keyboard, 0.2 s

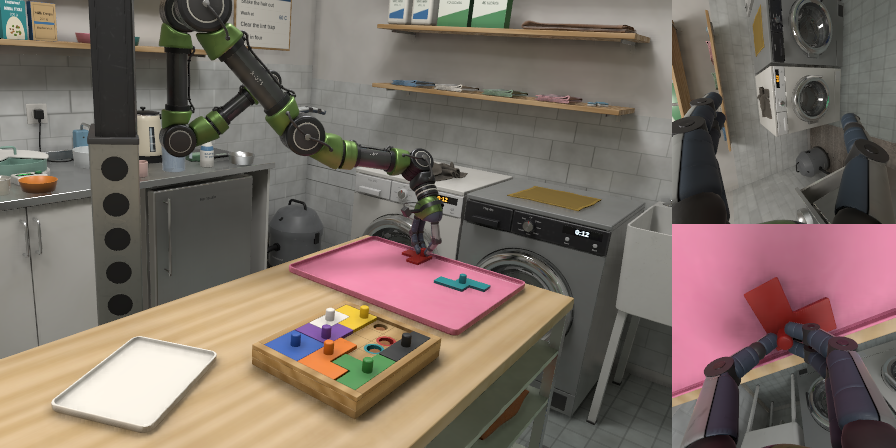R 281 514 1505, 0 100 -1, -52 1 86, 7, tips 0 -14 144, 12 9 146, -12 11 146. L -68 274 1992, 77 44 45, -38 90 -22, 126, tips 0 75 145, 12 -74 147, -12 -74 147. Base. Camera 548, 2 29 96, 100 -7 0

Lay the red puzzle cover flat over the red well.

R> r9 s1 x7 thumb 0 0 1
